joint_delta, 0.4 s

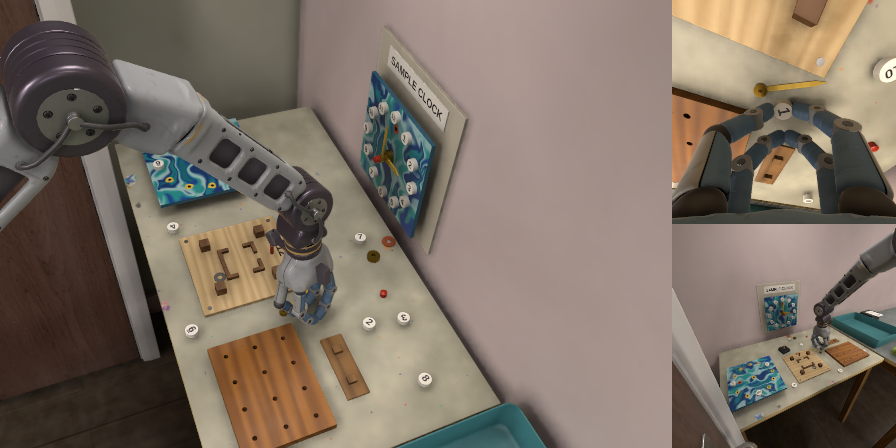R joints -3 43 97 -12 38 -10, 899 2 824, 5 -12 -99, 93 38 0, 17, tips 18 -17 145, 18 16 145, -18 6 146, -18 -5 146. Torso joints 371. Base. Camera 630 -572 1723, 32 60 -73, 91 -40 7

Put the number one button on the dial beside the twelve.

R452469495517530461485t500509496i500486495m500484492r500516492 B500500500
